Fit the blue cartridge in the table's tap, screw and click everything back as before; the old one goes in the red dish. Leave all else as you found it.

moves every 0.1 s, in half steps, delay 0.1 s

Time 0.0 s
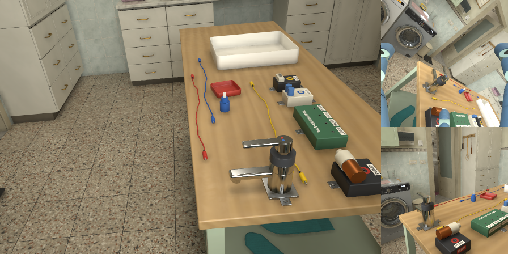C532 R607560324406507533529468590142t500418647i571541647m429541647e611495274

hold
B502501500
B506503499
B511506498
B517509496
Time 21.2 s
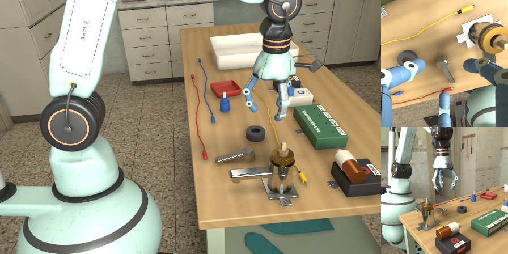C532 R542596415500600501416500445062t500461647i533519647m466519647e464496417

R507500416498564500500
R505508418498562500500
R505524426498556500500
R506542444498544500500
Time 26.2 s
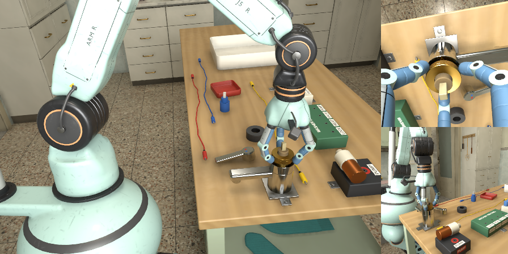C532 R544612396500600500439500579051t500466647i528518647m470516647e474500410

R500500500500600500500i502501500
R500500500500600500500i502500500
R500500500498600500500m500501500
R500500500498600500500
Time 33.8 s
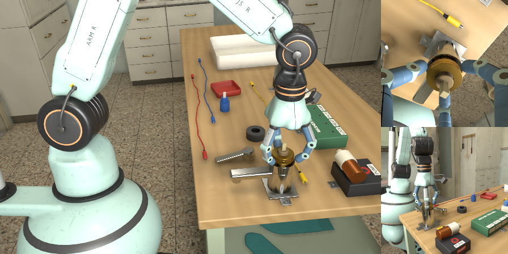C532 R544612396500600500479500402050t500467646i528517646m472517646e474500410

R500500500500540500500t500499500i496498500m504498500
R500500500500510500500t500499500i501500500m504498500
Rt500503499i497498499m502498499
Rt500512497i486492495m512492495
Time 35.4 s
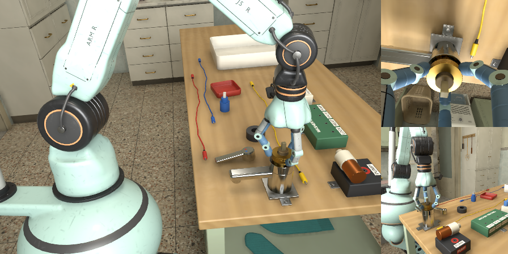C532 R544612396501600500599499488043t500470646i525516646m476515646e474500410

R498498500502402502500
R496498500502400500500
R496498498500398500500
R496498498500398500500
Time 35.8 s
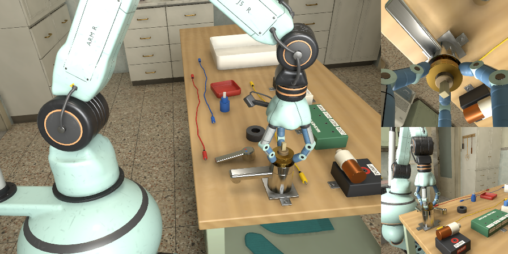C532 R544611396500600500574500568043t500470645i525516646m476515646e474500410

R496498498500400500500t500519493i475482486
R496498498500400500500
R496498498500400502500
R498498498500400502500
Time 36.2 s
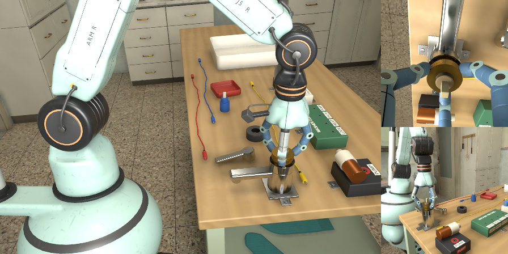C532 R544611396500600500516500599043t500470646i525516646m475515646e474500410

R498498498500400500500
R496498498500400500500
R498498496500398500500i475482486m526486487
R498498496500400500500
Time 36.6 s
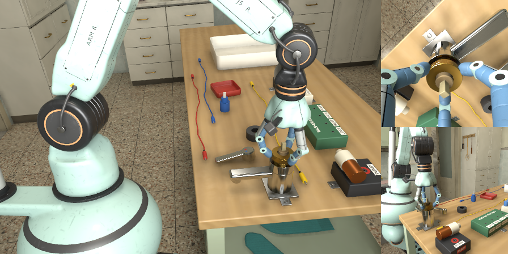C532 R544611396500600500443500582043t500470646i525516646m475515646e474500410

R498498496500420500500t500511496i486489494m515492494
R498500496500462500500t500501500i498499500m502499500
R498500496500510500500t500498500i501501500m498501500
R500500498500560500500t500496500i503502500m497502500
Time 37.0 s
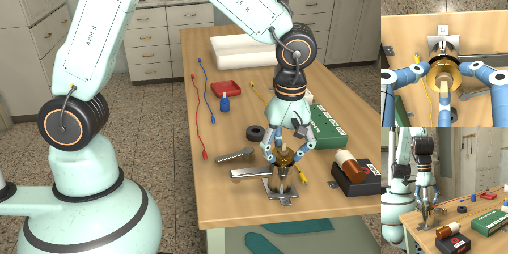C532 R544611396500600500413500550046t500469646i525517647m474516646e473500410

R500500498500590500500
R500500500500600500500t500499500
R500500500500602500500
R500500500498602502500
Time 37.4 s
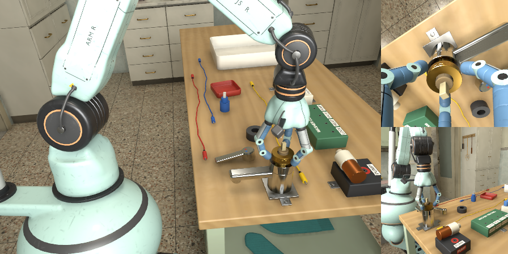C532 R544611396500600500472500596052t500466646i528518646m471518646e473500410

R500500500498600502500
R500500500500598500500
R500500500500600500500i501500500
R500500500500600500500i502500500m499500500
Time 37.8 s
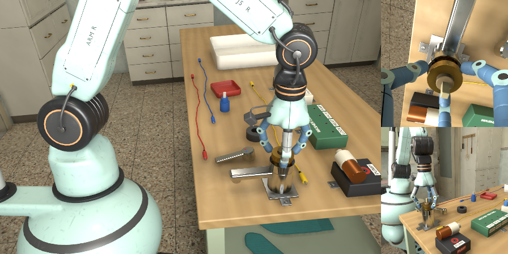C532 R544611396500600500546500589052t500466646i528518646m471518646e474500410

R500500500500600500500t500499500
R500500500500600500500
R500500500500600500500m499500500
R500500500500598500500
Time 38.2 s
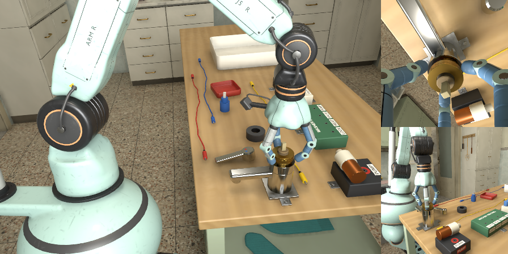C532 R544611396500600500591500541054t500465646i530518646m470518646e473500410

R500500500498602500500i501499500
R500500500498600500500
R500500500500600500500
R500500500500600500500
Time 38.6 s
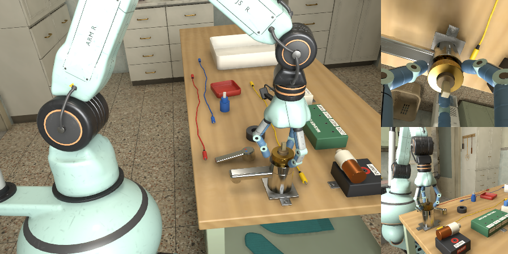C532 R544611396500600500594500466054t500465646i531517646m470517646e473500410

R500500500500600500500
R500500500500602500500
R500500500500600500500
R500500500500600500500
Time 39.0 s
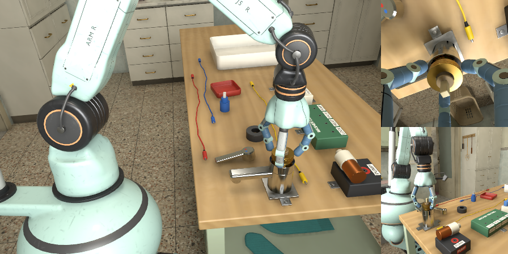C532 R544611396500600500544500410054t500465646i531517646m470517646e474500410

R500500500500598500500t500504500i496498500m504498500
R500500500498600500500
R500500500498582500500t500504500i496498500m504498500
R500498500500540500500t500499500i496498500m504498500
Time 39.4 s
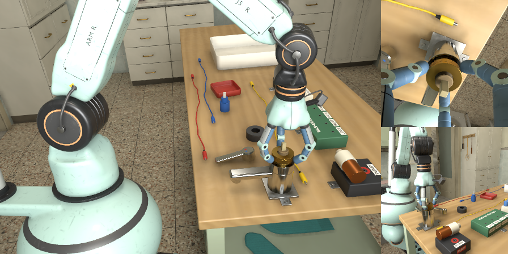C532 R544611396500600500467500406048t500467646i528516647m473516646e474500410

Ri500501500m504498500
Rt500507498i491495497m508495497
R500500500t500516495i481489492m518489492
R500500500500480500500t500523491i472484485m526485485
